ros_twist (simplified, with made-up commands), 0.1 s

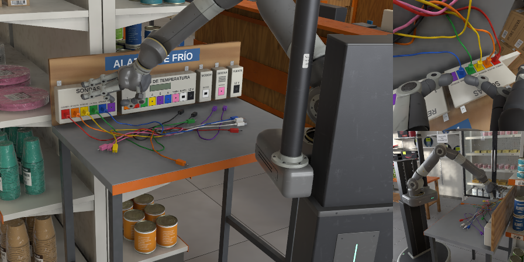R 596 535 98, 43 43 -79, -21 90 38, 22, tips 0 -24 158, 30 125 156, 0 22 160, -30 122 160. Camera -1175 637 687, 91 -20 -36, -20 -98 4

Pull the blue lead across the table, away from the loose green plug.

twist: {linear: {x: -0.054, y: -0.116, z: 0.018}, angular: {x: -0.12, y: 0.02, z: -0.89}}
gripper: {position: 0.022}
thumb: {thumb_x: 0.000, thumb_y: 0.000, thumb_z: 0.000}
index: {index_x: 0.000, index_y: 0.000, index_z: 0.000}
middle: {middle_x: 0.000, middle_y: 0.000, middle_z: 0.000}
ring: {ring_x: 0.000, ring_y: 0.000, ring_z: 0.000}
